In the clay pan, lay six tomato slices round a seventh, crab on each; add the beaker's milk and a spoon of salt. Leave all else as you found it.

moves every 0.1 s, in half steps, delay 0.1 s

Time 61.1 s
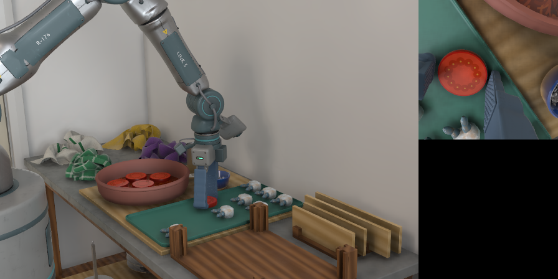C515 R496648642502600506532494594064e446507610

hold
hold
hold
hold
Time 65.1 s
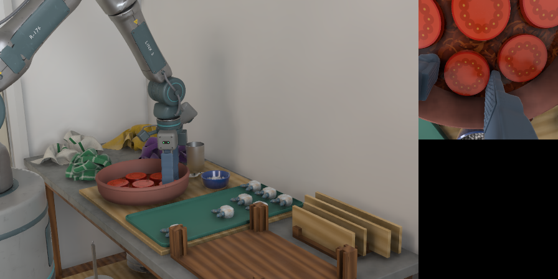C515 R470644667501600506509494599061e430502624

R499460497
R510438494500496500500
R530428488500490500500
R559440479500484500500
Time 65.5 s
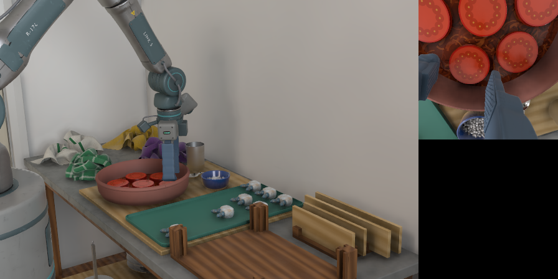C515 R471636666501600506507494600061e428498622

R582466471500476500500
R596490466500470500485
R604498466500468500500
R605498464500468500500
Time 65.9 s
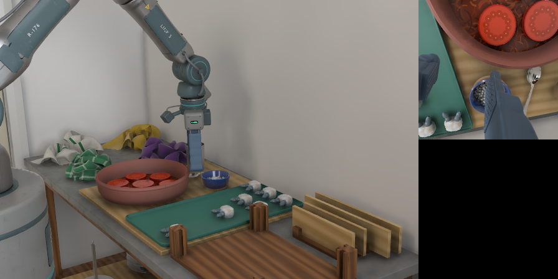C515 R489630661499600506489494599058e433498616

R603498463500468500500
R602498465498468499500
R602496465499468497500
R601500466501468498500
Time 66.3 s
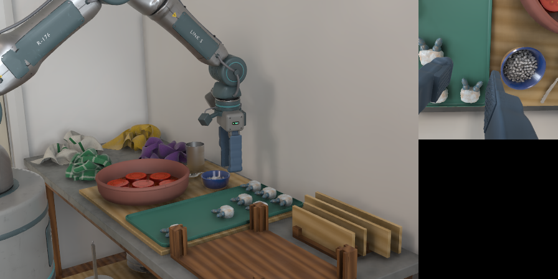C515 R510630655497600505466494594046e445507612

R596506466501470498500
R576520473500476500500
R542532483500486500500
R515530495
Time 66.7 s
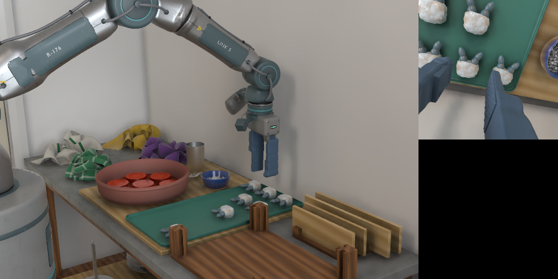C515 R528633649496600505449493585046e455520609

R500514500
hold
hold
hold
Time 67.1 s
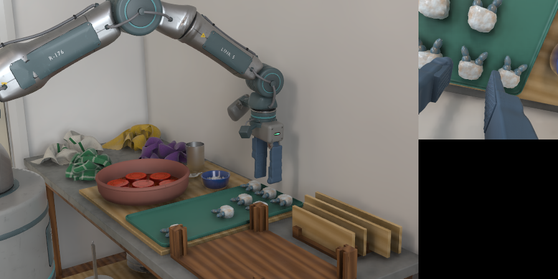C515 R529637649496600505448493585046e457524609

hold
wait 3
R498524496501494498500
R499548495500490500500
R499556495500492500500
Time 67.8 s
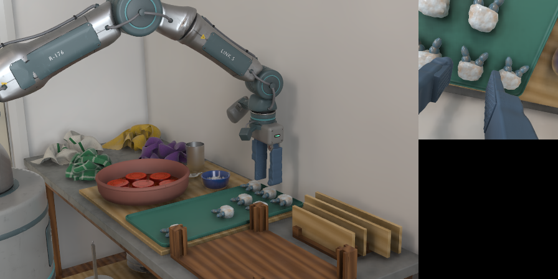C515 R529640648497600505446494584046e458524609

R501540498
R497520498
R497506498
hold
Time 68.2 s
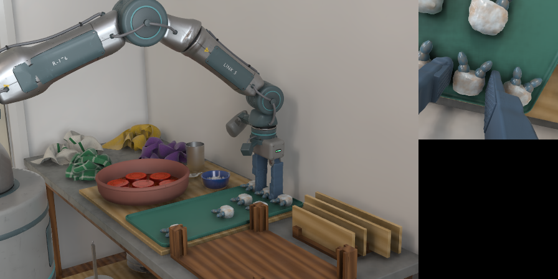C515 R529647648496600505444494583046e460530610

hold
R498496499500500500489
hold
hold
R498498499
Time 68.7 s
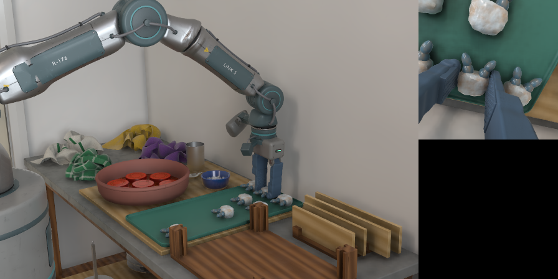C515 R529647648496600505444494583037e460530610

hold
hold
hold
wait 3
R498470499
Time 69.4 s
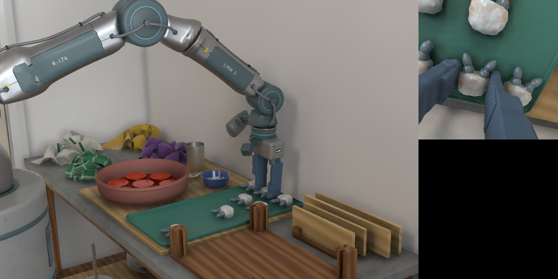C515 R529647648496600505444494583036e460530610

R496444500500502500500
R485420503500506500500
R464420507500512500500
R436440518500522500500
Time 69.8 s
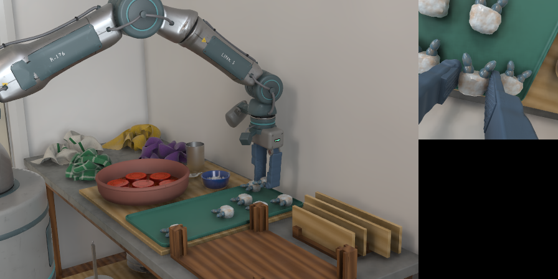C515 R528639648497600505445494584036e457523609

R410466524498530499500
R395488529497536501500
R392494530500538500500
R391498529502538501500
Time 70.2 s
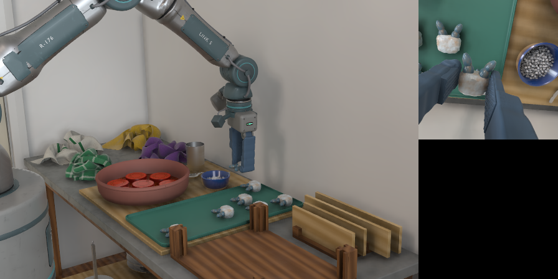C515 R512630653498600505463495593036e447509611

R391496529502536501500
R391496529500536500500
R391498529500538500500
R393498528502538501500
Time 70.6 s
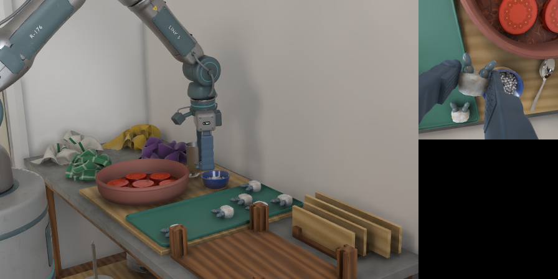C515 R490630659500600506489494599036e435499614

R402500526501534503500
R427510518501524503500
R457520510502514501500
R482516503502506501500
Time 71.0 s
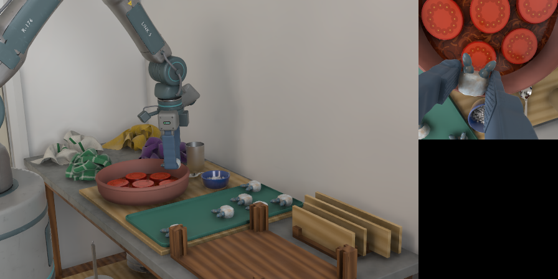C515 R471631664501600506512494599036e426494618

hold
hold
R499496497500500500500
hold
hold
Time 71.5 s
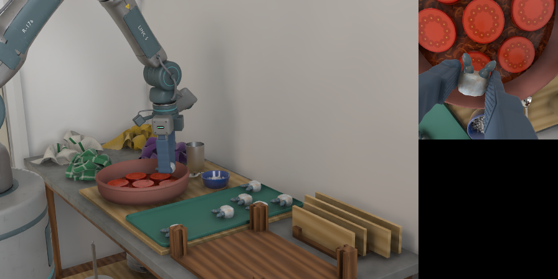C515 R468634664501600506515494599036e425494619

hold
hold
R500496496
hold
hold
R499498497
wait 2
R502518497
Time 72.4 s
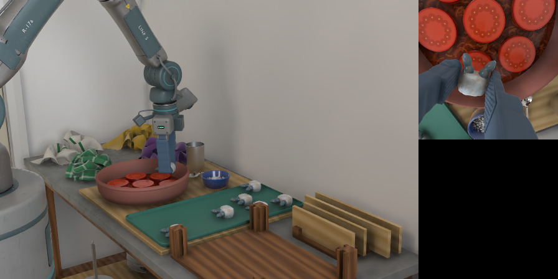C515 R469634664501600506515494599036e426494619

R505540496
R505544496
R501528498
R498510496
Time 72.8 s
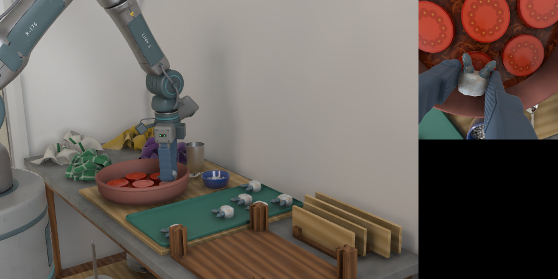C515 R470640664501600506515494599036e429498621

R498502496
R499498497
hold
R498498499500500500508
hold
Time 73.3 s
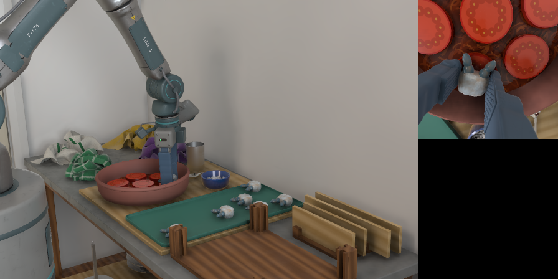C515 R469642664501600506515494599036e429499622

hold
hold
R499492497
R499472497
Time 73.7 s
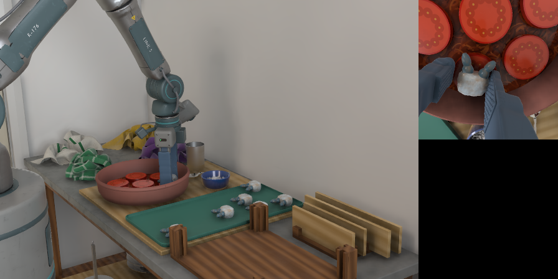C515 R469642664501600506515494599044e429499622

R505450496501498498500
R530440497502490497500
R560446496503482495504
R588466496502474492500
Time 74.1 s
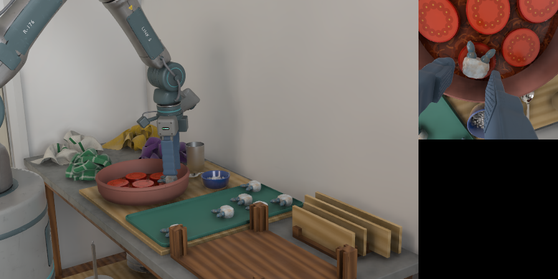C515 R473633664502600507510493599044e427495619

R601484494502468489500
R607494495503466488500
R608496494503466488500
R610496495504468486500
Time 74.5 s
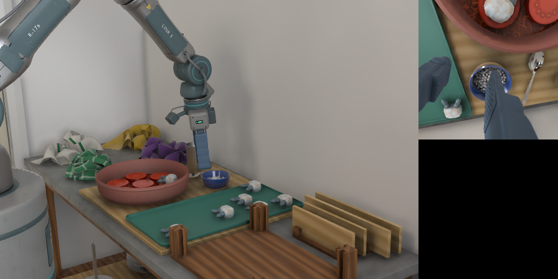C515 R494630664507599510488491599048e434499616

R608496494504468486500
R603502495501468487500
R594510494500472488500
R562524497501482491500
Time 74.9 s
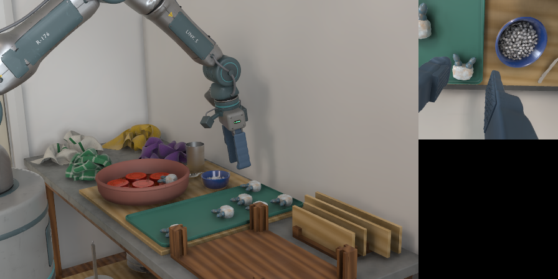C515 R516631663513598513464492593048e443507614

R529532498501492494500
R505522499
hold
hold
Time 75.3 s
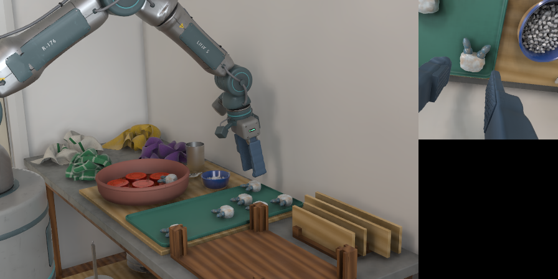C515 R522636663515598515459493591048e448513614

hold
R498498499
hold
R498498499
hold
R498498499
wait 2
R500520496500498500500
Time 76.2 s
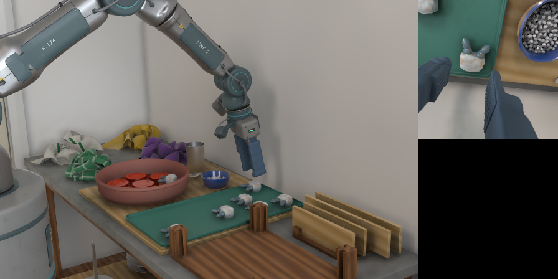C515 R522636663515598515459493591048e448513615

R501540494500496500500
R500546493
R501530494
R500516488
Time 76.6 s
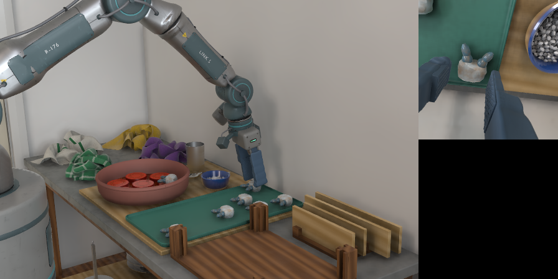C515 R523643663515598515457493590048e451517615

R505504484
R503498488
R501496494
hold
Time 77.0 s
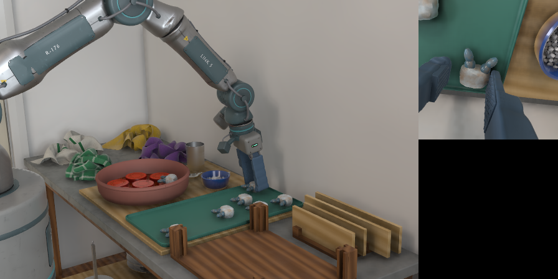C515 R523645660515598515457493590048e452519615

hold
R497500501
R496500502
R496504502
R497506501
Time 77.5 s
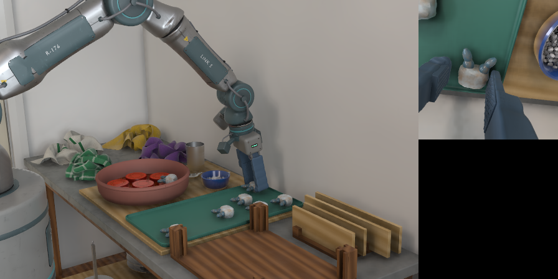C515 R523645661515598515457493590048e452519615

R498506499
hold
hold
R498498496500500500487
hold
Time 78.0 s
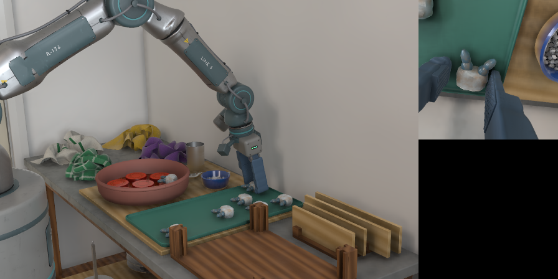C515 R523647661515598515457493590048e452520615

hold
R498496499
hold
hold
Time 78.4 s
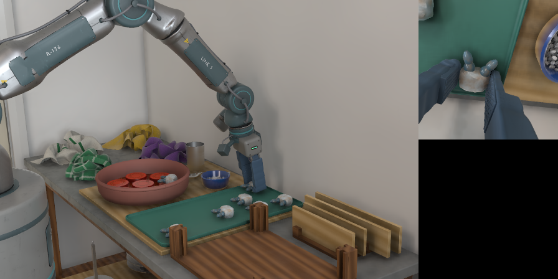C515 R523647661515598515457493590036e452520615

hold
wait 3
R498472499
R497444498
R484420500
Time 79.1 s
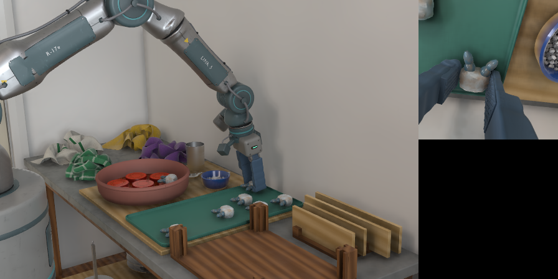C515 R523645661515598515457493590036e452519615

R465420500
R435440504
R408466507500502500500
R391488508
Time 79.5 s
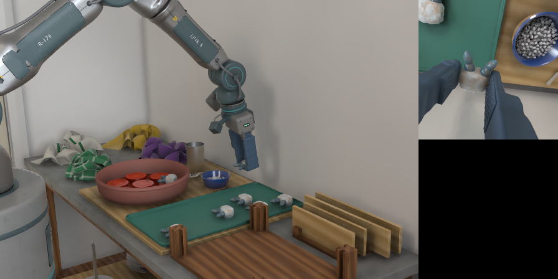C515 R517631661515598515457493590036e444507613

R388494509500502500500
R388498506
R388498506499502502500
R388498506499504502500
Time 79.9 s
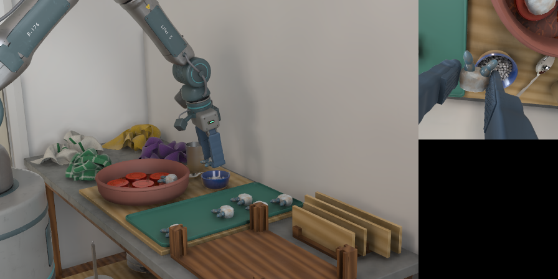C515 R494630663516598515459493591036e432496614

R389498507
R388496506502502501500
R388498506502502501500
R388498506
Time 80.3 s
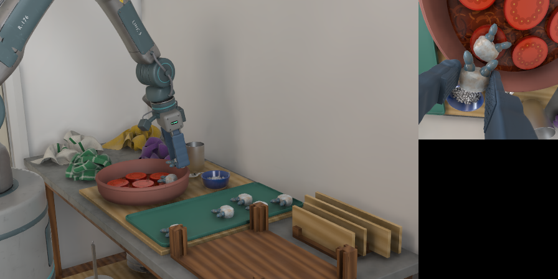C515 R472630664516598514461493592036e421489616

R396500507499502502500
R424508504
R453520501
R479518500
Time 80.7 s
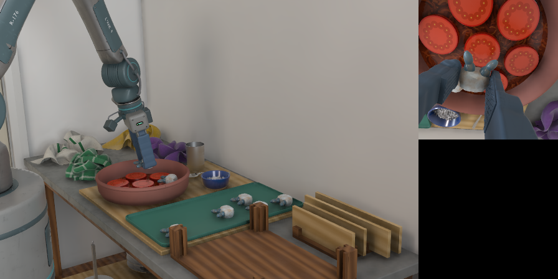C515 R451630665517598514462493592036e411485618

R492506498
hold
hold
hold
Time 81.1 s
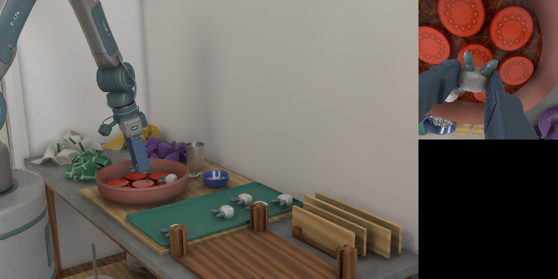C515 R449633665516598514462493592036e411486619

hold
R504520498
R506540497
R504544498
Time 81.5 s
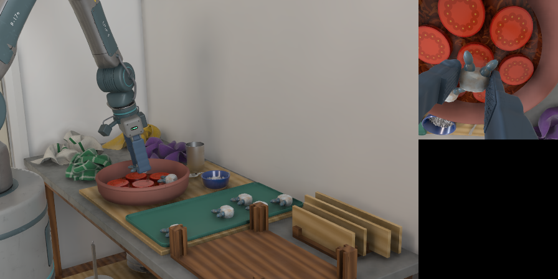C515 R449634665516598514462493592036e412487620

R501528498
R498512496
hold
hold
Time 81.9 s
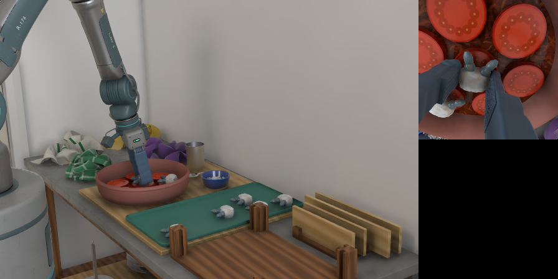C515 R450641666516598514462493592036e415492624

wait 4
R500498496
hold
hold
hold
